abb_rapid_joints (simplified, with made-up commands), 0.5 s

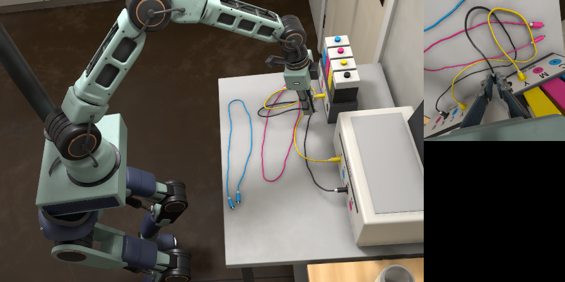R joints -31 45 -26 81 15 48 25, 647 124 879, 20 -7 -98, 36 93 0, 11. Torso joints 300. Camera 413 -670 1902, -5 58 -82, 99 -9 -12
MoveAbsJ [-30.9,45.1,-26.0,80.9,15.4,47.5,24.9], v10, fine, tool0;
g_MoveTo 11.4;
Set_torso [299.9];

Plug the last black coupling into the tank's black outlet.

MoveAbsJ [-25.2,47.7,-19.0,77.1,15.0,45.3,8.9], v80, fine, tool0;
g_MoveTo 0.0;
